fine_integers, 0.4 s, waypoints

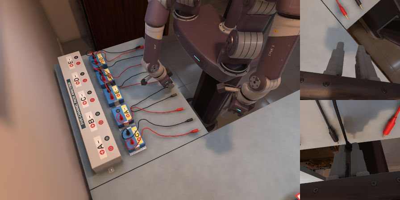R 249 39 58, -48 6 -87, -1 -100 -6, 11. L 178 337 199, 11 -14 -98, -77 -64 1, 25. Base. Camera 613 550 870, -24 -49 -84, -90 43 0
24922,3936,5824,-29807,-56,7694,1105,17778,33673,19884,27616,-12997,2364,2511,0,0,0

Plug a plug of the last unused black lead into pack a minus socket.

27437,4388,14419,-29291,-363,2086,11,17707,33662,19905,27632,-13008,2395,2511,-2,3,0
